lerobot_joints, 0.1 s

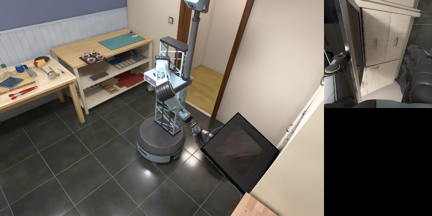R joints -45 79 32 124 -17 -69 140, 126 664 795, -2 91 -41, 1 -41 -91, 150, tips 0 -88 175, 30 86 178, 0 86 178, -30 85 178. Torso joints 589. Base. Camera 1188 1099 2085, -55 -51 -66, -72 69 5
{"j1.pos": -45.1, "j2.pos": 78.9, "j3.pos": 32.2, "j4.pos": 124.3, "j5.pos": -17.2, "j6.pos": -69.0, "j7.pos": 139.6, "grip.pos": 99, "thumb_x.pos": 0.0, "thumb_y.pos": -87.8, "thumb_z.pos": 175.5, "index_x.pos": 30.3, "index_y.pos": 85.7, "index_z.pos": 178.0, "middle_x.pos": 0.0, "middle_y.pos": 85.6, "middle_z.pos": 178.3, "ring_x.pos": -30.3, "ring_y.pos": 85.3, "ring_z.pos": 178.0, "t1.pos": 588.8, "forward.pos": 0.0, "left.pos": 0.0, "turn_left.pos": 0.0}

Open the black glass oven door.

{"j1.pos": -45.4, "j2.pos": 87.3, "j3.pos": 29.0, "j4.pos": 118.5, "j5.pos": -25.4, "j6.pos": -73.8, "j7.pos": 141.0, "grip.pos": 96, "thumb_x.pos": 0.0, "thumb_y.pos": -83.9, "thumb_z.pos": 176.7, "index_x.pos": 30.3, "index_y.pos": 85.7, "index_z.pos": 178.0, "middle_x.pos": 0.0, "middle_y.pos": 85.1, "middle_z.pos": 178.3, "ring_x.pos": -30.3, "ring_y.pos": 85.1, "ring_z.pos": 178.5, "t1.pos": 589.2, "forward.pos": -0.1, "left.pos": 0.0, "turn_left.pos": 0.0}
